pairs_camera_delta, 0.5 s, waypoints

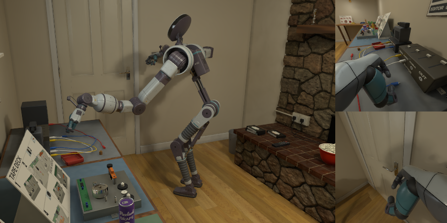R -191 -493 2892, -35 91 -22, -79 -17 58, 14, tips 24 35 133, 26 83 135, 9 55 93. L -659 133 1782, -50 87 6, -36 -27 89, 15, tips 24 -33 134, 26 -82 135, 9 -55 93. Base. Camera 1446, 1 -96 -28

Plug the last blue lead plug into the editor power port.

R: position x=+0 y=+0 z=+0 rotation rx=+0.0 ry=+0.0 rz=+0.1 | L: position x=-12 y=+38 z=-2 rotation rx=-1.4 ry=+1.7 rz=+4.1 grip=+1 thumb thumb_x=+0 thumb_y=+1 thumb_z=+0 index index_x=+0 index_y=+0 index_z=+0 middle middle_x=+0 middle_y=+0 middle_z=+0 | base forward=+0 left=+0 turn_left=+0.0
